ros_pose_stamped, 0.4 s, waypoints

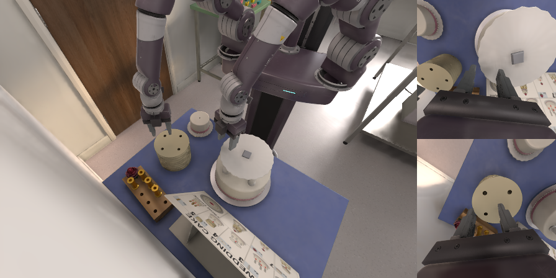R 432 -311 185, 0 0 -100, -58 82 0, 51. L 384 -57 228, 1 0 -100, 41 91 0, 47. Base. Camera 760 67 765, -53 -28 -80, -47 88 0
right_pose: {position: {x: 0.4318, y: -0.3112, z: 0.1852}, orientation: {x: -0.303, y: 0.953, z: 0.000, w: 0.001}}
right_gripper: {position: 0.0509}
left_pose: {position: {x: 0.3840, y: -0.0572, z: 0.2280}, orientation: {x: 0.208, y: 0.978, z: 0.001, w: 0.004}}
left_gripper: {position: 0.0468}
base: {forward: 0.0000, left: 0.0000, turn_left: 0.000}

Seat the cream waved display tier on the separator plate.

right_pose: {position: {x: 0.4377, y: -0.3235, z: 0.1767}, orientation: {x: -0.448, y: 0.894, z: -0.002, w: 0.000}}
left_pose: {position: {x: 0.3883, y: -0.1080, z: 0.2114}, orientation: {x: 0.345, y: 0.939, z: -0.001, w: 0.004}}
left_gripper: {position: 0.0528}
base: {forward: 0.0005, left: 0.0001, turn_left: 0.000}
